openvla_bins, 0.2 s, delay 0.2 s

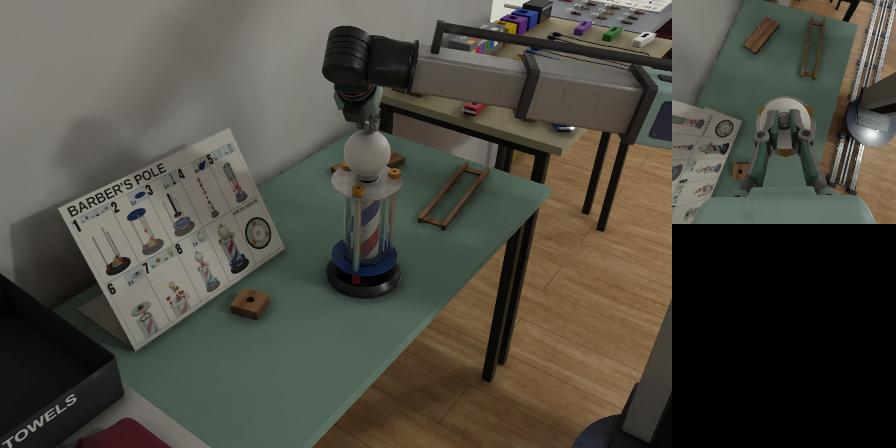R 59 -191 1215, 18 29 94, 96 16 -24, 14. Base. Camera 893, 0 -83 -56

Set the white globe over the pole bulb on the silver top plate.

128 129 129 128 128 128 16 128 128 128
